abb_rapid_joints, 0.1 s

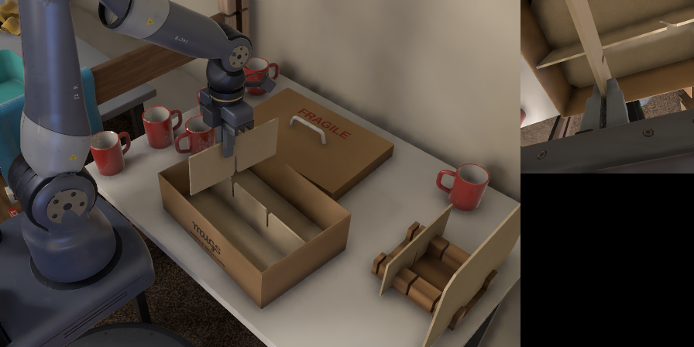R joints 8 19 107 0 58 -3, 390 -44 206, -6 0 -100, -7 -100 0, 3. Torso joints 482. Base. Camera -147 -693 914, 51 53 -68, 72 -70 0
MoveAbsJ [7.5,19.2,106.7,-0.4,57.6,-3.0], vmax, fine, tool0;
g_MoveTo 3.1;
Set_torso [482.1];
Set_base [0.0,0.0,0.0];

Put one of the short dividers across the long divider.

MoveAbsJ [7.3,20.0,107.1,-0.4,56.4,-2.8], vmax, fine, tool0;
g_MoveTo 0.3;
Set_base [-0.2,0.1,0.0];
